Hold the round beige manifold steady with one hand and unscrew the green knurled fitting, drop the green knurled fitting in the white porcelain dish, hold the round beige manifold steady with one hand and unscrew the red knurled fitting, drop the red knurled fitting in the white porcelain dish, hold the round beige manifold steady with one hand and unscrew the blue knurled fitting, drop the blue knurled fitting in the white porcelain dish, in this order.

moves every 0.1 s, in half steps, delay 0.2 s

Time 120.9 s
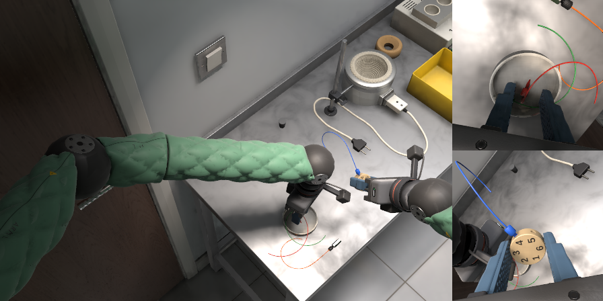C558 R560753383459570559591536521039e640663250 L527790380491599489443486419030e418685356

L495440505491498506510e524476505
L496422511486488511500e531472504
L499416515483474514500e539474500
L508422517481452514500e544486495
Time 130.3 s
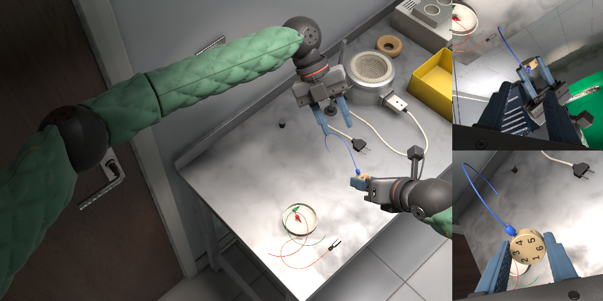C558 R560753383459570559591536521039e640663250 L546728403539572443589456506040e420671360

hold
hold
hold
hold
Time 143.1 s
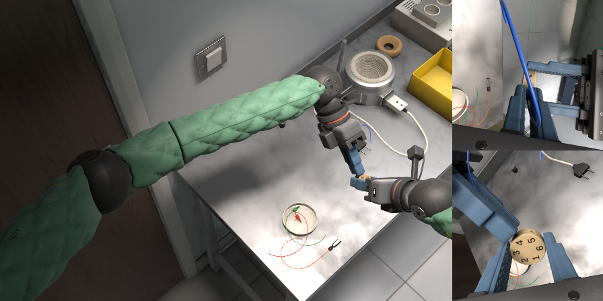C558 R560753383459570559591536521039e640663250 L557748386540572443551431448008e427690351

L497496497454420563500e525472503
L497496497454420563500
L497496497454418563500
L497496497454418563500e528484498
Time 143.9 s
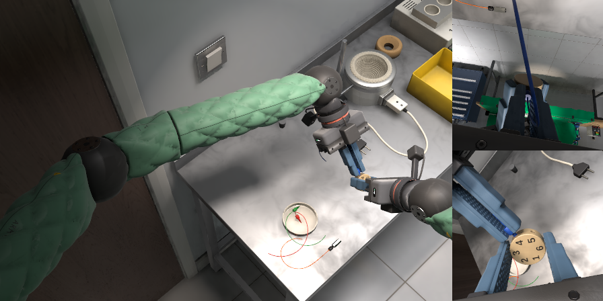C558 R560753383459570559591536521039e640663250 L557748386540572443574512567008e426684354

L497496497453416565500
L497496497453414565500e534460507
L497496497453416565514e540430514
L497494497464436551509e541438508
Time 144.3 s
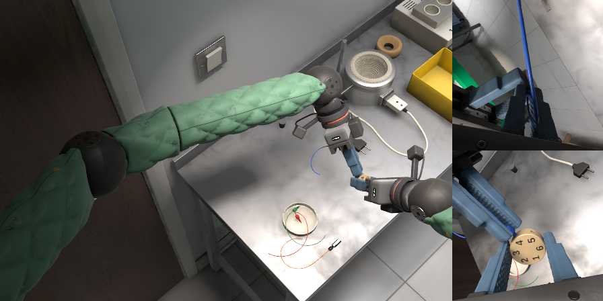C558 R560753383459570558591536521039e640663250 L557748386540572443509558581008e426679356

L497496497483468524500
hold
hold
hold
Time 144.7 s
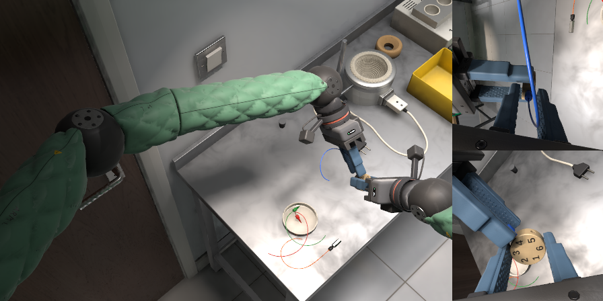C558 R560753383459570559591536521039e640663250 L557748386540572443472568567017e427671359

hold
L498496498513522483500
L498496498532554458500
L497498497545578441500
L497496495547586435500e529558471
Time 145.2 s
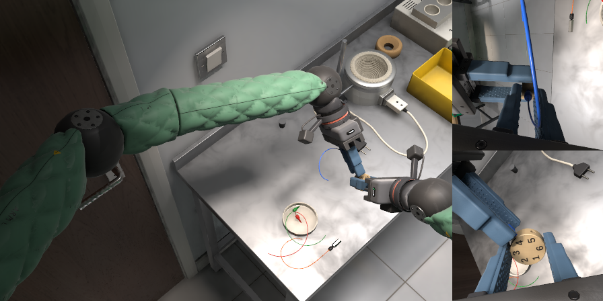C558 R560753383459570559591536521039e640663250 L557747386540572443485566573017e427672358

L497496497547584435500e530588459
L495498497545582435500
L495500497545582435500
L498496498548582437500
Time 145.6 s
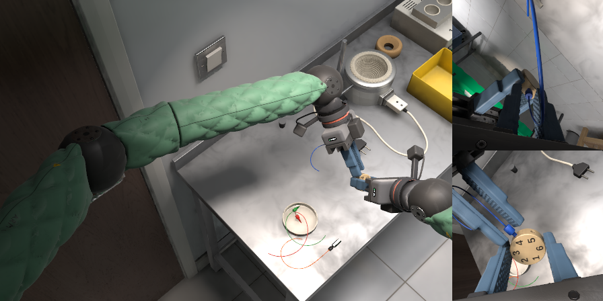C558 R560753383459570559591536521039e640663250 L557747386540572443556529577017e426686353

L497498497546580437500
L499496496546582437500
L497496497546580437500
L498494498546582437500
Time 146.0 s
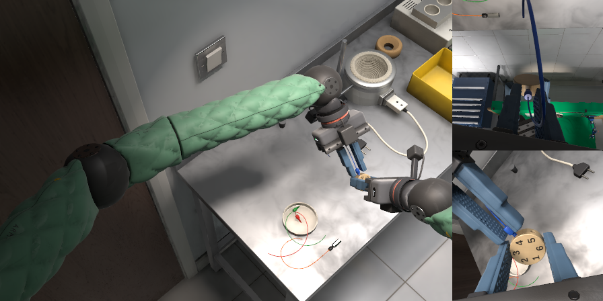C558 R560753383459570559591536521039e640663250 L557748386540572443591474531017e427689351

L497496497546580437500e533500491
L499496496546580437500
L498496498548582437500
L497496497546580439500
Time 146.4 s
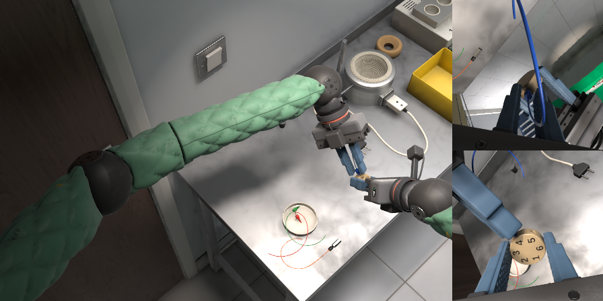C558 R560753383459570559591536521039e640663250 L557748386540572443568435466017e427691350

L497496497548582437500e533498491
L497496497546582437500
L498496498546582437500
L497496497546582437500
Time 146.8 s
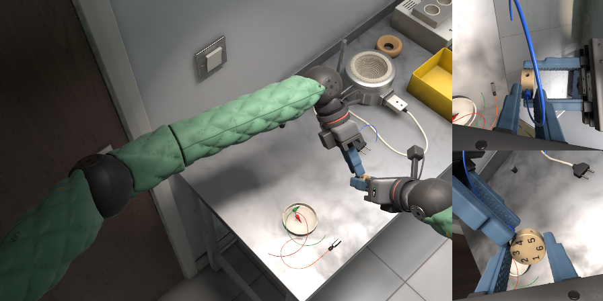C558 R560753383459570559591536521039e640663250 L557748386540572444503438422017e428693349

L497496497547582435500e531498493
L497496497546582437500
L498496498546582437500
L497496497546580437500
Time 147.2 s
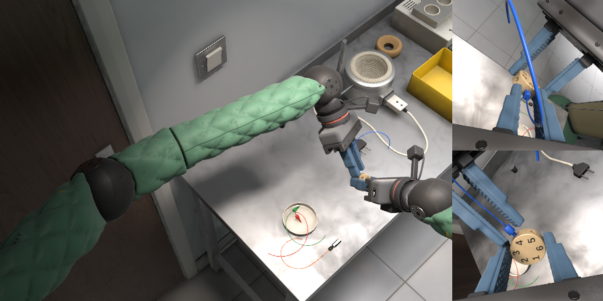C558 R560753383459570559591536521039e640663250 L557748386540572443435479427017e428694349

L497496497546580437500e527496494
L496496499546580437500
L498496498538566449484
L498496498520536471500
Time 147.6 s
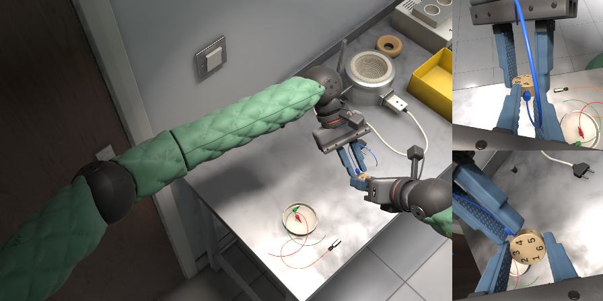C558 R560753383459570559591536521039e640664250 L557748386539572443408532477017e428695348

L497496497506512491500
hold
hold
hold
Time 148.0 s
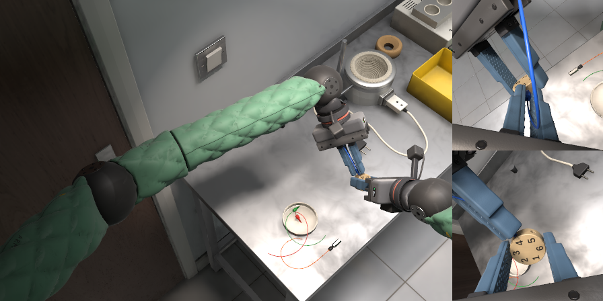C558 R560753383459570559591536521039e640664250 L557748386539572443414550504008e429696348

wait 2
L498496498483468524500
L498496498464434551500e528482498
L498496498456420563500
L495496497454418563500
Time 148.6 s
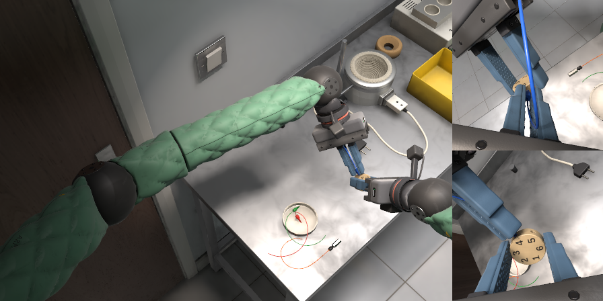C558 R560753383459570559591536521039e640664250 L557748386540572443409540487007e428695348

L497496497453418565500
L497496497453418565500e528482498
L498494498455418565500
L496496499456420563500
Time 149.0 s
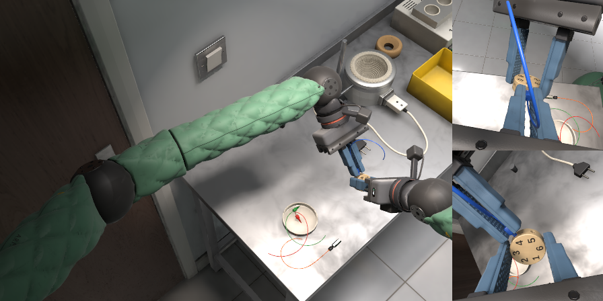C558 R560753383459570558591536521039e640663250 L557748386540572443428486432007e428694348

L497496497454420563500
L497496497454418563500e528484498
L497496497454418563500
L495496497454418563500
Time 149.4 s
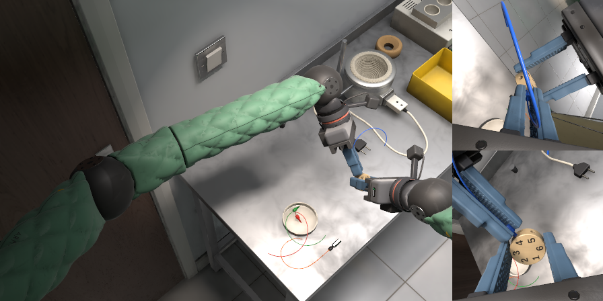C558 R560753383459570558591536521039e640663250 L557748386540572444492441419007e428693349

L495496497452418563500e530484498
L497496497454420563500
L497494497452418563500
L497496497454420561500
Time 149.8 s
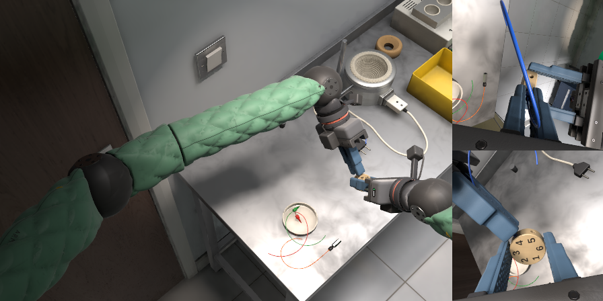C558 R559753383459570558591536521039e640663250 L557748386540572444562433458007e427691350

L497496497452418563500e531482500
L497494497454420563500
L497494497454418563500e528472504
L497494497454420563500
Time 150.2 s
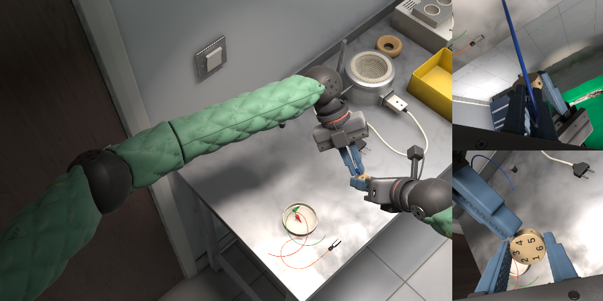C558 R560753383459570558591536521039e640663250 L557748386540572443592467523007e427689352

L495494497452418563500
L497496495454418563500e528488498
L497496497454418563500
L498494498454420561500e531476500
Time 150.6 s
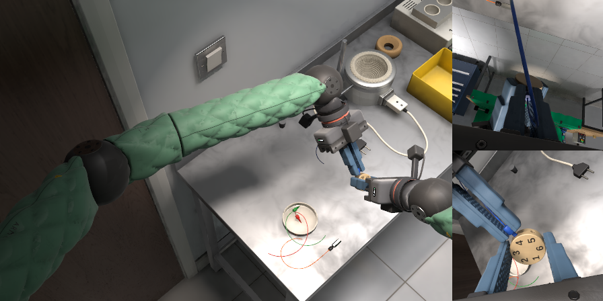C558 R560753383459570558591536521039e640663250 L557748386540572443564522573007e426685353

L497496497452418563500e533442511
L497494497455418565514e539416518
L498494498467438548509e539432512
L498494498486472521500
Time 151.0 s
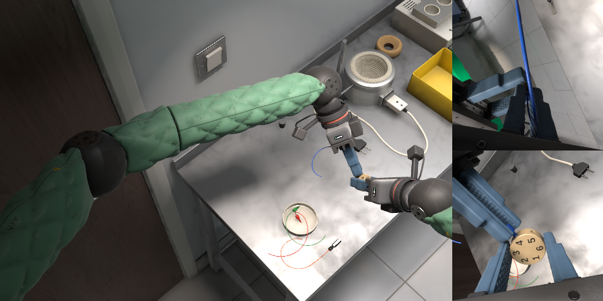C558 R560753383459570558591536521039e640663250 L557748386540572443497563577008e427674358

hold
L495496497500502500500
L495498497514526481500
L497498497534558456500
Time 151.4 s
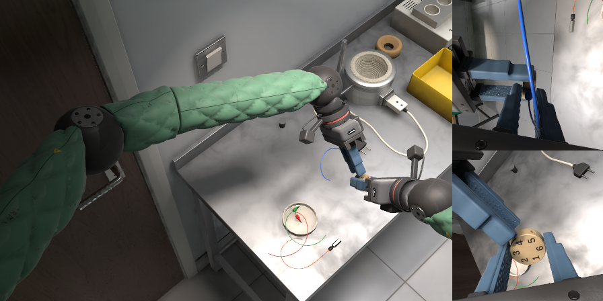C558 R560753383459570559591536521039e640663250 L557747386540572444472568567017e427669359

L497498497546580439500
L497496497547586433500e528564469
L497496497547586433500e530590457
L495500497547584435500e532578458
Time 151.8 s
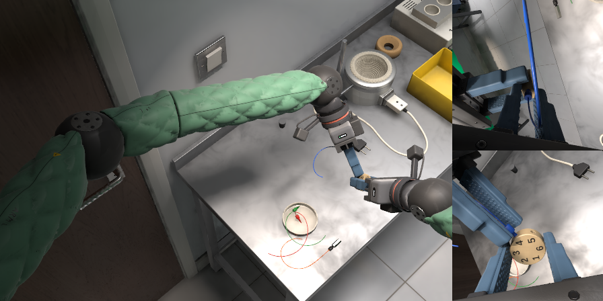C558 R560753383459570559591536521039e640663250 L557747386539573444524551583017e427676357

L495498497546580437500
L497496497546580437500
L499498496546582437500
L500498498548582437500e536504488
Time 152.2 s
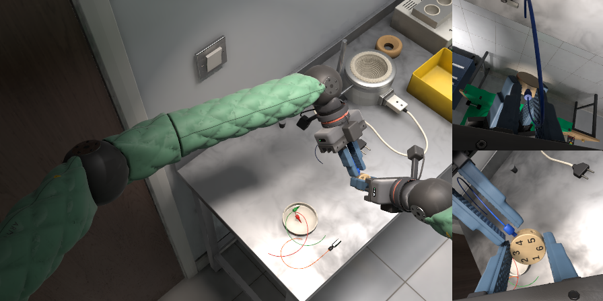C558 R560753383459570559591536521039e640663250 L557747386540572443581501558017e426688352

L498496498546582437500
L496494499547584435500
L497496497547584435500
L497496497546580437500e530500489
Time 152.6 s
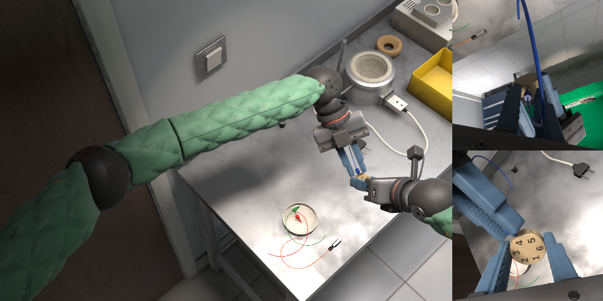C558 R560753383459570559591536521039e640663250 L557748386539572443587450497017e427690351

L499496496546582437500
L497494497548582437500
L499496494546582437500
L498496498546582437500e530496489
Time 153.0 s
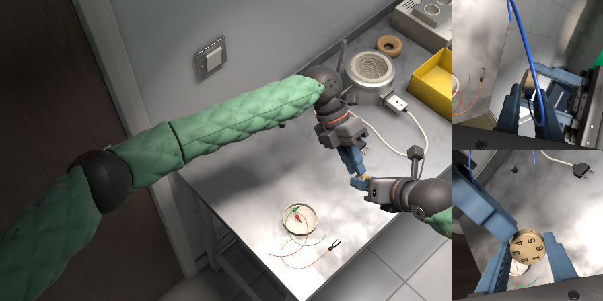C558 R560753383459570559591536521039e640663250 L557747386540572443537431438017e427692350

L498496498546582437500
L496496499546580437500
L497496497545582435500
L497496497547582435500e531496493
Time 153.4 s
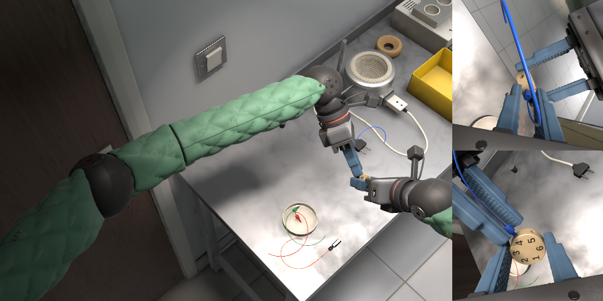C558 R560753383459570559591536521039e640664250 L557747386539572443465455418017e428693349

L497498497548582437500
L498496498546580437500
L497496497546580437500
L497496497548582437500e529494494
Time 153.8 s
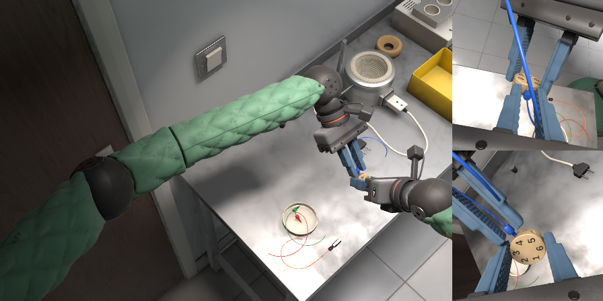C558 R560753383459570559591536521039e640663250 L557748386539572443414507449017e428694348

L495496497538564449484
L498496498519534473500
hold
hold
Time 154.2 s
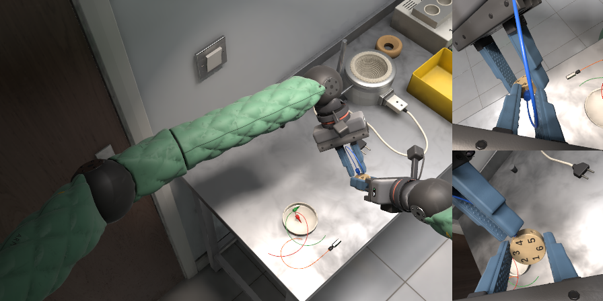C558 R560753383459570559591536521039e640664250 L557748386540572444413550502011e428695348

L497496497491482514500
L497496497473452538500
L497496497459428556500
R495496497500500498500 L497496497454418563500e528484498
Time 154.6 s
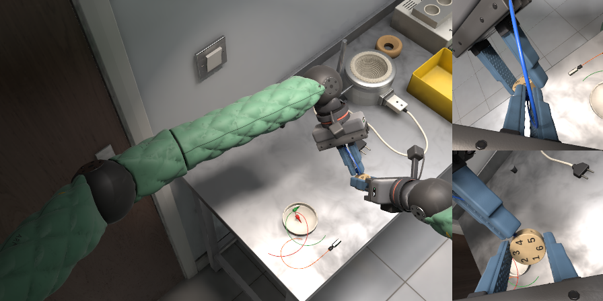C558 R560753383459570559591536521039e640663250 L557748386540572443411544494008e428695348

L498496498454418563500
L498494498456420563500
L497498497454418563500e529486500
L497496497455416565500
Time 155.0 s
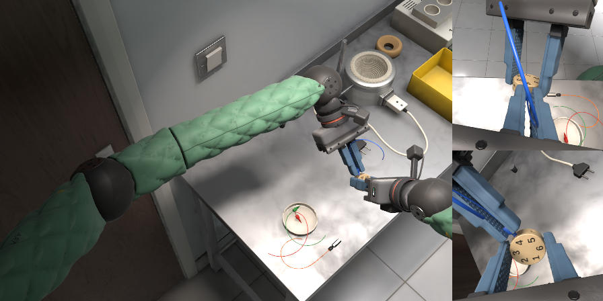C558 R560753383459570559591535521039e640663250 L557747386540572443422493437008e428694349

L497496497456420563500
L497496497454418563500
L497496497454418563500e530486498
L497496497453416565500
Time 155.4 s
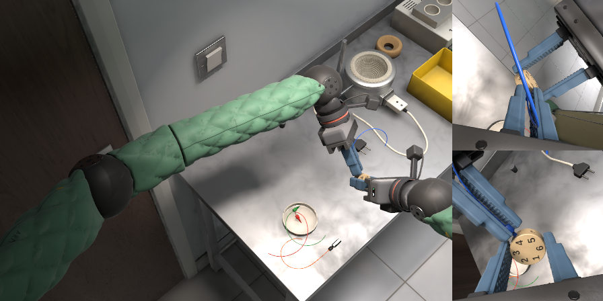C558 R559753383459570559591536521039e640663250 L557747386540572443482446418008e428693349

R498496498 L497496497454418563500
L497496497454418563500e528486498
L497496497454418563500
L497494497454418563500
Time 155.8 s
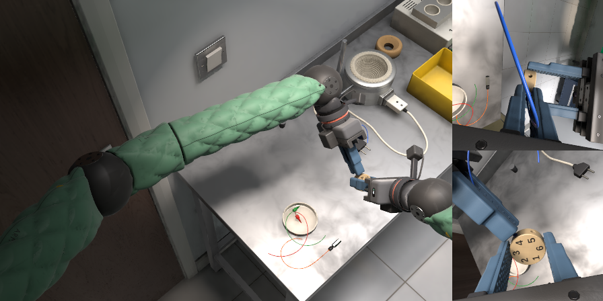C558 R560753383459570558591535521039e640663250 L557748386540572443554432451008e427691350

L497496497454418563500e529482500
L497496497454420563500e529470504
L497496497454420563500
L497496497454418563500
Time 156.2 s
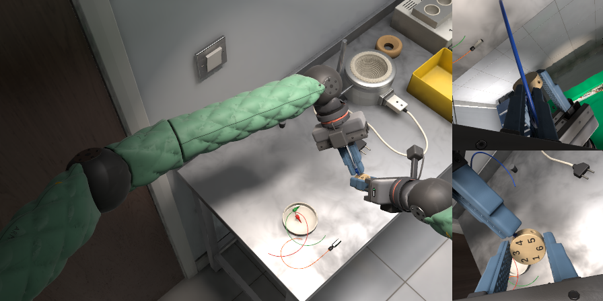C558 R560753383459570558591536521039e640663250 L557748386540572443591461514008e427688352

L497496497454418563500e528486496
L497496497454420563500
L497494497454418563500
L497496497454420563500e532486495
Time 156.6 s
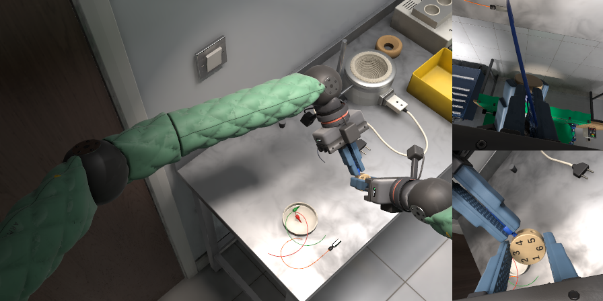C558 R560753383459570559591536521039e640663250 L557748386540572443571515569008e426685354

L497496497454418563500e534468505
L499496496453416565500e538434514
L497494497458426560514e539434510
L498494498475456536509
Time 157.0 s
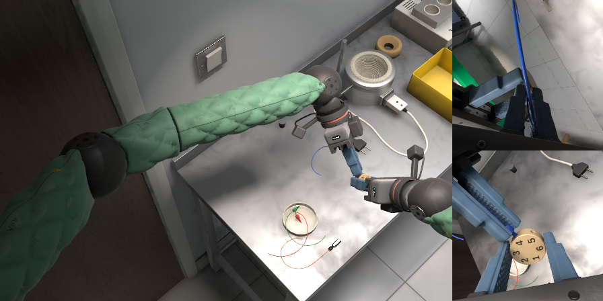C558 R560753383459570558591536521039e640663250 L557748386540572443507559580008e426677357

L497496497492484512500
hold
hold
hold
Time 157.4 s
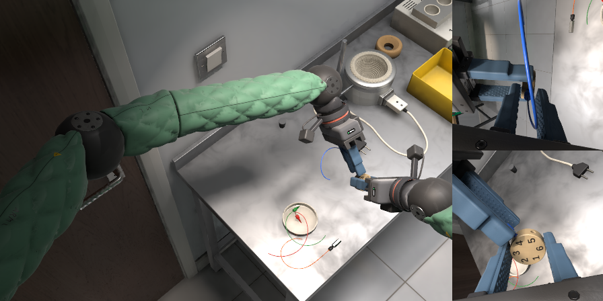C558 R560753383459570558591536521039e640664250 L557747386540572444472568567017e427672358

hold
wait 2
L498496498519534473500
L498496498538568447500e533524483
L497498497547584435500e529546475
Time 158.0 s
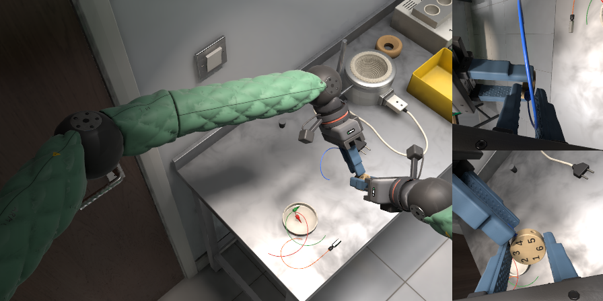C558 R560753383459570558591536521039e640663250 L557747386540572444474568569017e427673358

L497496497548584437500e529572463
L495500495548584437500
L495498497546582437500
L497496497545582435500
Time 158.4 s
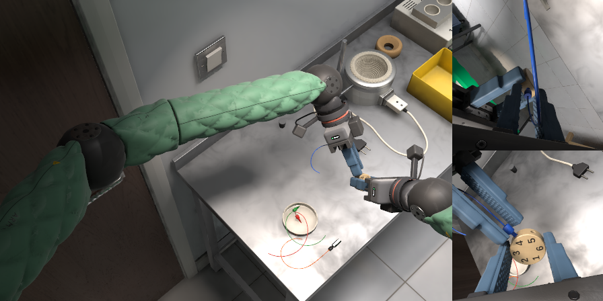C558 R560753383459570558591536521039e640664250 L557747386539572443546538580017e426684354

L499498496546580437500
L497496497546582437500
L497496497546582437500e534504487
L497498497546582437500
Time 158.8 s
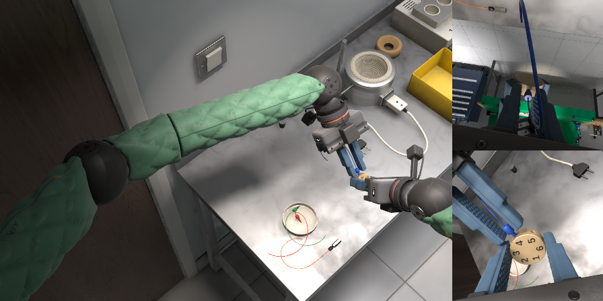C558 R560753383459570558591536521039e640664250 L557747386540572443589484542017e427688352

L498496498546580437500
L498496498546580437500
L497494497546580437500e530502489
L499496496546582437500
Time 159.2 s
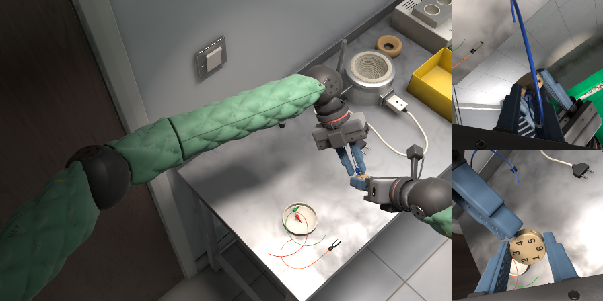C558 R560753383459570558591536521039e640664250 L557748386540572443577440477017e427690351

L498496498546582437500
L497496497546582437500e532500489
L497496497546580437500
L498494498546580437500
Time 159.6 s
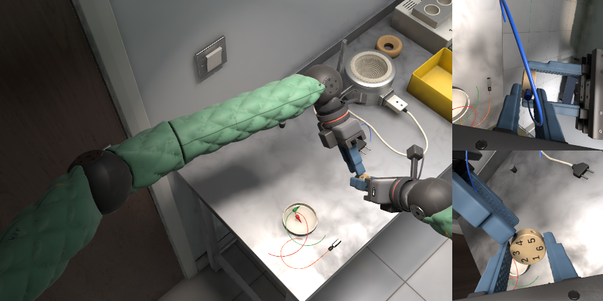C558 R560753383459570558591536521039e640664250 L557747386539572443516434427017e427691350

L497496497546582437500
L497496497546580437500e533496491
L497498497547582435500
L498496498547582435500
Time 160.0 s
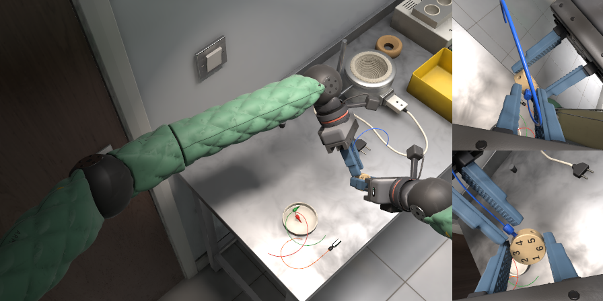C558 R560753383459570558591536521039e640663250 L557747386539572443446468422017e428693349

L497496497546582437500
L497496497546580437500e532494495
L497496497546580437484
L498496498534556456500
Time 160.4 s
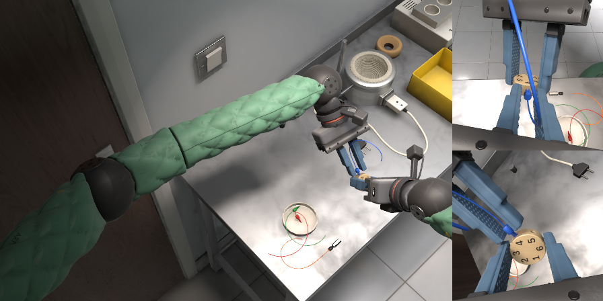C558 R560753383459570558591536521039e640663250 L557747386540572443409524467017e428694348

L497496497516528478500
hold
hold
L497496497488476519500
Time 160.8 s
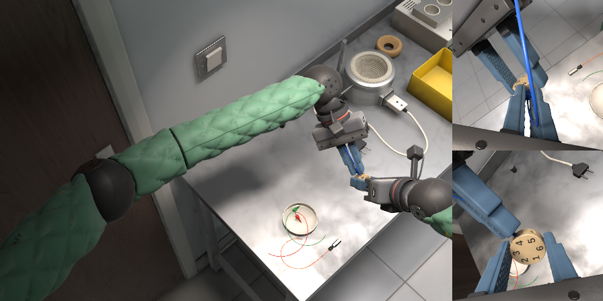C558 R560753383459570558591535521039e640663250 L557747386540572443414550504008e428695348

L497496497470444543500
L498496498459424558500e526486498
L498498498454420563500
L498496498454420563500
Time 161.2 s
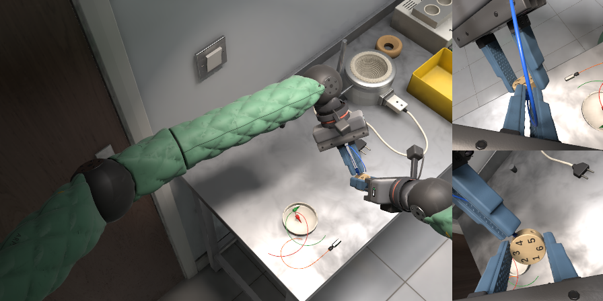C558 R560753383459570558591536521039e640663250 L557747386540572444408531475008e428694349

L497498497454418563500e528484498
L497496497454418563500
L497496497454420563500
L497496497455420565500
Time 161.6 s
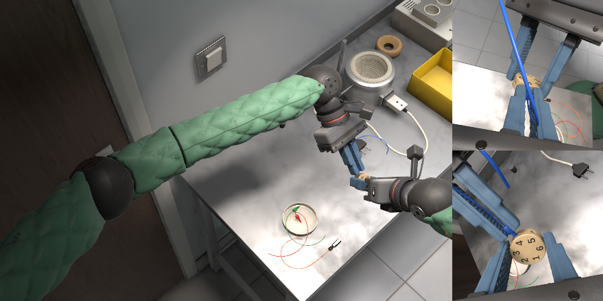C558 R560753383459570558591536521039e640663250 L557747386540572444437477426008e427693349

L497496497455418565500e531482500
L497496497452418563500
L497496497454420561500
L497496497452418563500e530484498
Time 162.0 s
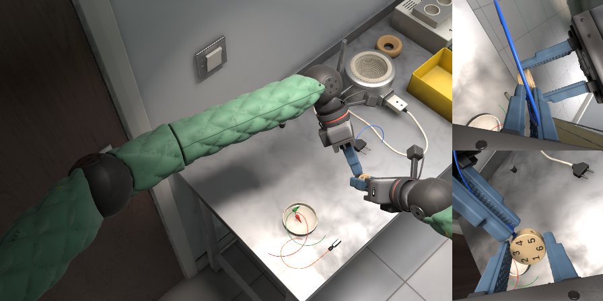C558 R560753383459570558591536521039e640663250 L557747386540573444505437422008e427691350

R495496497502500500500 L497496497454420563500
L497496497454420563500e531480500
L497496497452418563500e529476502
L497496497454420563500
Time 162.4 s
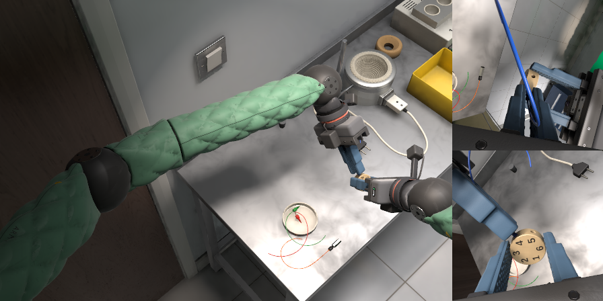C558 R560753383459570559591536521039e640663250 L557747386540572444571437468008e427689352

L497496497454418563500
L497496497454418563500e530486498
L497496497454418563500
L498496498454418563500
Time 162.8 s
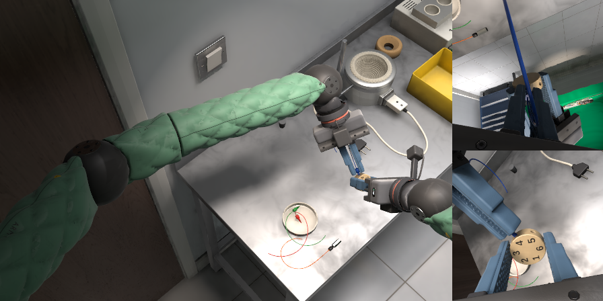C558 R560753383459570559591536521039e640664250 L557747386540572443591476533008e426685353

L497498497454420563500e531486493
L497498497453416565500
L497496497453416565500
L497496497453416565500e534460505
